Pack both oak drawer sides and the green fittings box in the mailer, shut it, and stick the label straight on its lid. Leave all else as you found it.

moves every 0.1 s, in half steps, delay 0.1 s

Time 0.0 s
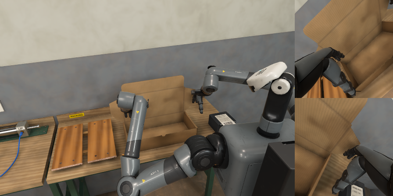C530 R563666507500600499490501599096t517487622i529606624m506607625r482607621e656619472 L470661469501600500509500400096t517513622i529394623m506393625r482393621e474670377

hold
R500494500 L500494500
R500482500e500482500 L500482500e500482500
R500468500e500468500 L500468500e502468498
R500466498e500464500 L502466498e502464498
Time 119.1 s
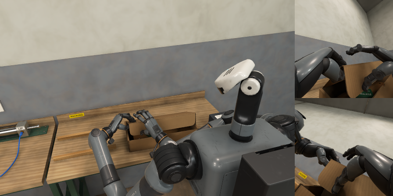C530 R478665469436527572483404521096t519484619i528600625m506600625r483600621e597658460 L469667475581541542493577437002t515466623i524448623m506447621r487446620e468687366

R505516511 L501528488505504513500
R505514507t492507502 L501530488505504513500
R504512504t492505502 L503530488503504512500t511469486r500501499
R502510504 L503528490501502512500e495498489
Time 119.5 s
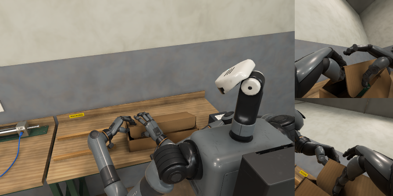C530 R479668469436527572483404521096t516484618i528600625m506600625r483600621e597659459 L470671473579544542485581443003t516466623i524447624m506446621r487446620e469688367

R502506504t495507502 L503526492499502510500
R503502506502502500500t496507502 L503522494499502508500r499500500
Rt497507502
Rt498506502
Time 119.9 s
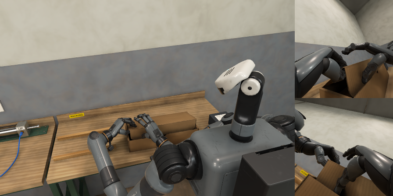C530 R479670468436527572483404521096t513484617i528600625m506600625r483600621e596661458 L470673472577547543480582447003t517466623i524447624m506446621r487446619e468688367

hold
Rt499505502
R503496506t499506503
R506494501t499504502
R509488493t499505502
R514476483498500496500t500506502e511490509
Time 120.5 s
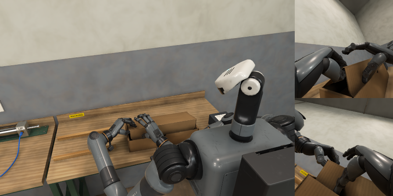C530 R479670468436527572483404521096t514484618i528600625m506600625r483600621e597661458 L470673472577547543480582447003t517466623i524447624m506446621r487446619e468688367

R518468480495496491500e521482516
R521460494489492487500t500503502e536474524
R519452508484486482500t502504504e548464527
R521448514480484478500t502504504e553454529 Lt508469486m500514493r499499500
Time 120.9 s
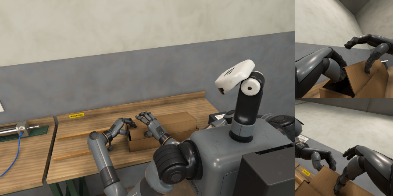C530 R483664465436533569477406524095t514489620i528600625m506600625r483600621e601657461 L470673472577547543480582447003t517466623i524447624m506446621r487446619e468688367

R520448520478482478500e554446527
R519456528478482478500 Lt506470486i499511495r500501500
R518470538480484478500t501500500
R519490550484488480500
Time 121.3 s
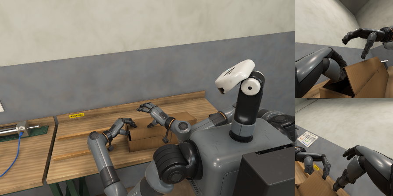C530 R486655468435552555460414533090t516493624i528600625m506600625r483600621e613646467 L470673472577547543480582447003t517466623i524447624m506446621r487445619e469688366

R519510556486490483500
R517524552489492487500e534474503
R514532540491494489500 Lr500502499
R510530523495496493500
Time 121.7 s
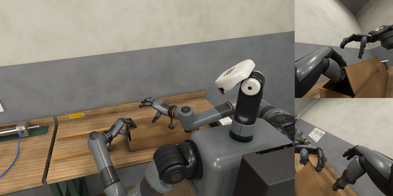C530 R491656479439568541444427539091t517493624i528600625m506600625r483600621e622638469 L470673472577547543480582447003t516466623i524447623m506446621r487446619e469688366

R507520513
R504510504498500498500
hold
R500502500500500500500
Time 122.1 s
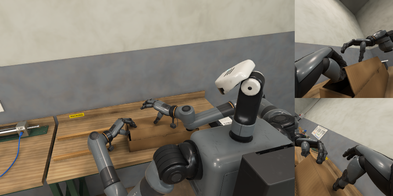C530 R492660482441571538441430540090t517494624i528600625m506600625r483600621e624638469 L470673472577547543480582447003t516466623i524447623m506446621r487446619e469688366

hold
L500512498
L500500500500500500500
hold
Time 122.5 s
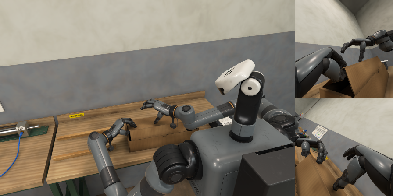C530 R492660482441571538441430540090t517494624i528600625m506600625r483600621e624638469 L470673472577547543480582447003t516466623i524447623m506446621r487446619e469688366

hold
hold
Rt500498499 Lt506473489i500508497m500511494
L500508500494500501500t503488497i500504499m500505498
Rt500497499 L500512498492500503500t500501500i500499500m500499500r500499500
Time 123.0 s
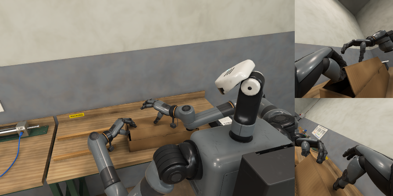C530 R492660483441571538441430540089t517495624i528600625m506600625r483600621e624638469 L470673472577546544480583448003t516466623i524448623m506447621r487447619e469689367

L500514498t500501500
R500498502t500500501 Lt500501500i500498500m500498500r500498500
Lt500501500i500498500m500498500r500498500
Lt501502499i500495500m500496500r500495500
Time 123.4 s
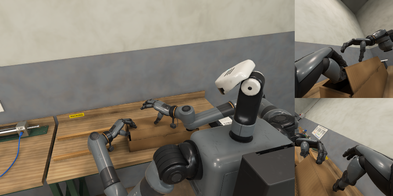C530 R492660482441571538441430540092t517492623i528600625m506600625r483600621e624638469 L470674472577548542479581445008t516469624i524446624m506445622r487445619e469688366

Lt501507499i501486500m500488501r499491501
R500500500 L502502502498500500500t502510499i502481500m500482502r499483501
Li501487500m500487502r499487501
Lt502505500i500495501m500495502r499493501
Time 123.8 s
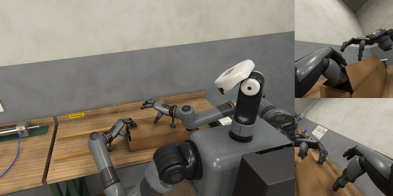C530 R492660483441571538441430540091t517493624i528600625m506600625r483600621e624638469 L470675472577549542479581444029t516478623i525432624m506432623r486434620e468688366

Li500501501
L500500498t501499500
R500498500 L498500498m500501500
L496500498t501497500
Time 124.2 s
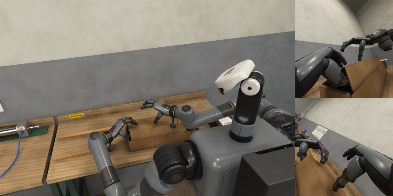C530 R492660483441571538441430540091t517493624i528600625m506600625r483600621e624638469 L470675472577549542479580444040t517483623i526428625m506427625r485427621e468688366

R500496502 L482498496t500496500
R500494502 L465498493t500495500
R498494502 L447498489
R498496502 L435496488
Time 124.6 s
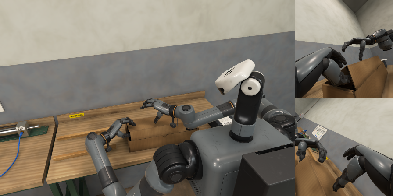C530 R492660483441571538441430540091t517493624i528600625m506600625r483600621e624638469 L467675471577549542479580444037t517481623i526428625m506428625r485427621e467687366

L434480494497498506500
R500502500 L446464501495496512500
R502512496 L461442508494494518500
R503524492 L474428516492492521500
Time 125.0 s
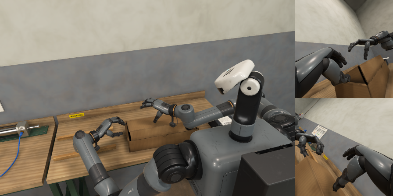C530 R492659483441571538441430540091t517493624i528600625m506600625r483600621e624638469 L452671469574552542477579443034t517478623i526428625m506428625r485427621e461682369

R503532492 L484434517492492519500e464460501
R503536492 L491454513494492516500
R501536494 L495478508
R500532496t500499499e498516496 L500492502
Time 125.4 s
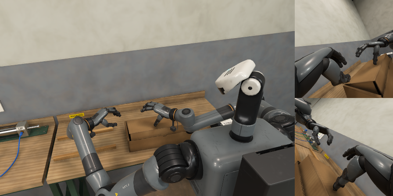C530 R492665481441571538441430540089t517494624i528600625m506600625r483600621e624642468 L448658473564564542470571437034t517478623i526428625m506428625r485427621e453674370

R500528498
R500524498 L500500500
R500520498t500498499
R500518498t501498498
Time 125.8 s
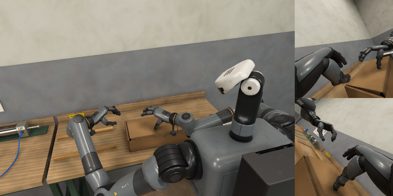C530 R492671481441571538441430540089t517495624i528600625m506600625r483600621e624646467 L448657473563565543470571437034t517478623i526428625m506428625r485427621e453674370

R500514498t501496497
R500512500t500494497
R500510500
hold
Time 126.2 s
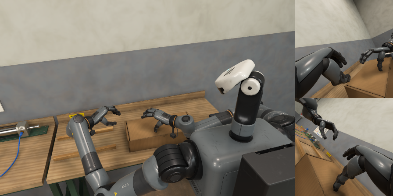C530 R492674480441571538441430540090t517493622i528600625m506600625r483600621e624648466 L448657473563565543470571437034t517478623i526428625m506428625r485427621e453674370

R502504500
hold
Rt500496498
R500504500
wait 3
Re503536486
